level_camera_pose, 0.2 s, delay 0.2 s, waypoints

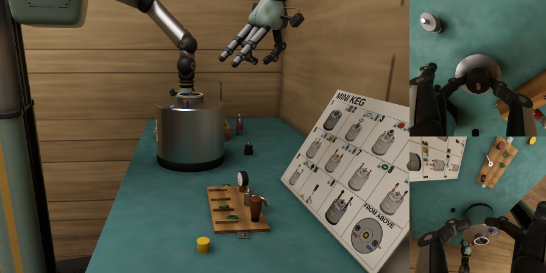R 135 47 808, -13 98 17, -81 -1 -58, 23, tips 0 -21 129, 23 102 129, 0 19 131, -23 103 129. L -72 318 1330, 1 100 1, 70 -1 72, 37, tips 0 29 144, 23 -81 144, 0 -25 146, -23 -80 144. Base. Camera 388, 0 28 96, 100 0 0
R534512452487598517419499442023t500500500i500500500m500500500r500500500 L482579582501600501570499572037t500500500i500500500m500500500r500500500 B500500500

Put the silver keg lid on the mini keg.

R534512452488598517418499442023r500499501 L482575582501600500570499572022t500476491i500503501m500534485r500502501 B500499500
